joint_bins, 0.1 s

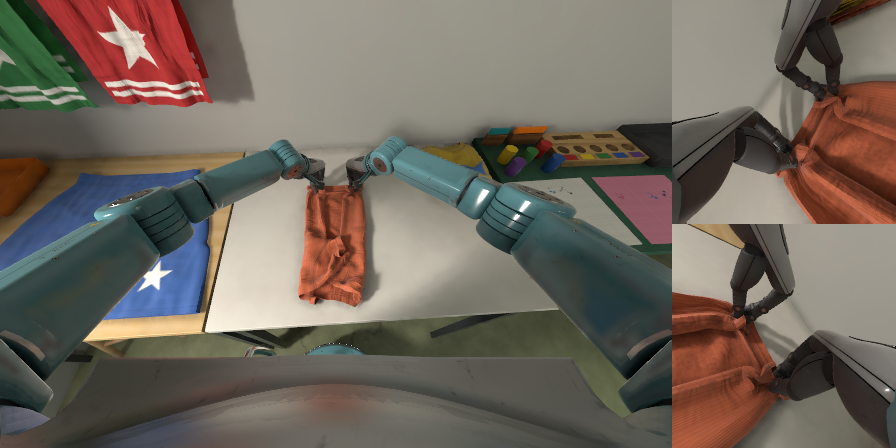R joints 68 13 -76 55 52 -43 17, 636 -61 799, 1 0 -100, 88 48 0, 0, tips 16 37 125, 21 51 126, 5 50 126. L joints 67 14 -76 59 43 -46 32, 630 60 799, 0 0 -100, -93 37 -1, 0, tips 15 -38 126, 22 -52 126, 2 -47 124. Torso joints 304. Base. Head 0 57. Camera 138 0 1346, 54 0 -84, 0 -100 0

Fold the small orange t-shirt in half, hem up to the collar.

128 131 128 135 125 125 132 0 128 128 128 128 128 128 128 128 128 128 130 128 133 126 125 131 0 128 128 128 128 128 128 128 128 128 128 128 128 128 128 128
